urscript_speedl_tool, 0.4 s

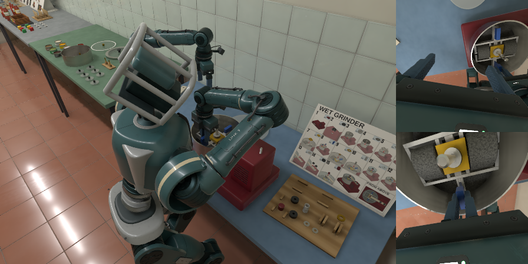R 3 742 834, 0 100 1, 67 1 -74, 13. L 6 599 1028, -1 100 0, 31 0 -95, 110. Base. Camera 952, -2 65 76, 100 4 0

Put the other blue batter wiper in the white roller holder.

speedl(in_tool([0.000, 0.001, 0.066, -0.01, -0.01, -0.03]), a=5) # right
rq_move(255) # right
speedl(in_tool([0.000, 0.000, 0.000, 0.00, 0.00, 0.00]), a=5) # left
rq_move(0) # left
set_base([0.000, 0.000, 0.000])
